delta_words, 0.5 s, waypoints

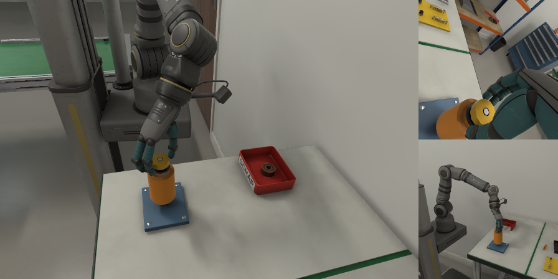R -76 331 358, -1 100 2, -61 1 -79, 42, tips 13 12 105, 17 66 106, 3 66 105. Camera 467, 3 61 79, 100 -4 0

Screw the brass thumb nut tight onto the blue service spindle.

R away 2 ccw 53 open 1t500499500i500500500m500500500
